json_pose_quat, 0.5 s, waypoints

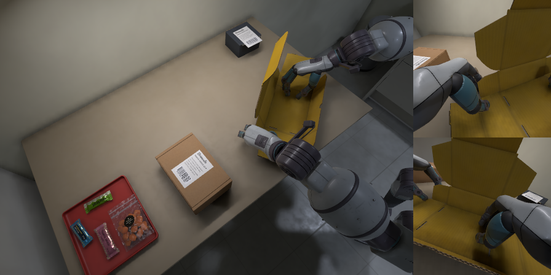R 744 -168 24, 12 35 -93, 99 -4 11, 23, tips 24 38 152, 30 81 154, 6 82 153. L 832 69 36, -7 -48 -87, -99 12 2, 45, tips 21 -25 153, 30 -90 154, 6 -90 154. Base. Camera 867 478 776, 18 -42 -89, -95 -31 -4
{"right": {"position": [0.744, -0.168, 0.024], "rotation": [0.084, -0.701, -0.688, -0.168], "gripper": 0.023, "thumb": [0.024, 0.038, 0.152], "index": [0.030, 0.081, 0.154], "middle": [0.006, 0.082, 0.153]}, "left": {"position": [0.832, 0.069, 0.036], "rotation": [0.195, 0.644, -0.722, 0.161], "gripper": 0.045, "thumb": [0.021, -0.025, 0.153], "index": [0.030, -0.090, 0.154], "middle": [0.006, -0.090, 0.154]}, "base": [0.000, 0.000, 0.000]}

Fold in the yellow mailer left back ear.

{"right": {"position": [0.744, -0.167, 0.011], "rotation": [0.089, -0.702, -0.688, -0.163], "gripper": 0.029, "thumb": [0.022, 0.034, 0.153], "index": [0.030, 0.083, 0.154], "middle": [0.005, 0.084, 0.155]}, "left": {"position": [0.812, 0.072, 0.032], "rotation": [0.178, 0.647, -0.726, 0.148], "thumb": [0.021, -0.026, 0.153], "middle": [0.006, -0.091, 0.154]}}
